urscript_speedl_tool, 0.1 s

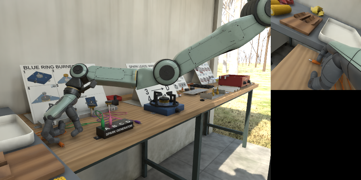R -244 281 577, 23 96 -16, -71 5 -70, 24, tips 22 26 129, 22 85 130, 8 52 89, -13 48 79. Camera 1152, 0 17 99, 100 0 0

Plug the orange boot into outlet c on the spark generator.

speedl(in_tool([-0.003, 0.020, 0.014, -0.02, 0.10, 0.06]), a=5)
rq_move(223)
set_thumb([0.000, 0.000, 0.000])
set_index([0.001, -0.013, 0.000])
set_middle([0.000, 0.000, 0.000])
set_ring([0.000, 0.000, 0.000])
